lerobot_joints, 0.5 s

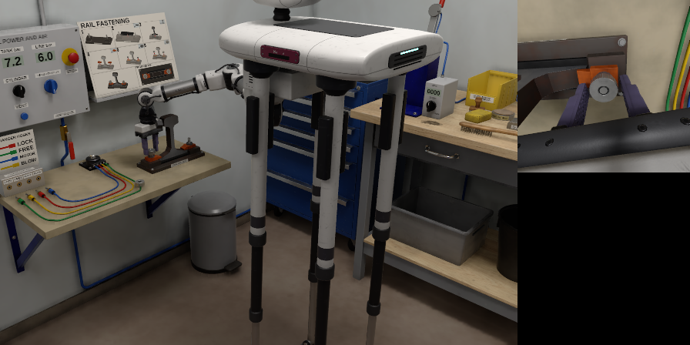R joints 34 96 -104 87 -83 77 -138, 804 80 80, 0 0 -100, -16 99 0, 44. Torso joints 591. Base. Camera -923 1227 880, 64 -66 -41, -72 -70 0
{"j1.pos": 33.8, "j2.pos": 96.1, "j3.pos": -103.7, "j4.pos": 86.7, "j5.pos": -83.1, "j6.pos": 76.9, "j7.pos": -137.9, "grip.pos": 40, "t1.pos": 591.2, "forward.pos": 0.0, "left.pos": 0.0, "turn_left.pos": 0.0}

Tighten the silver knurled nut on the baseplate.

{"j1.pos": 33.8, "j2.pos": 96.1, "j3.pos": -103.7, "j4.pos": 86.7, "j5.pos": -83.1, "j6.pos": 76.9, "j7.pos": -138.0, "grip.pos": 23, "t1.pos": 591.2, "forward.pos": 0.2, "left.pos": -0.1, "turn_left.pos": 0.0}
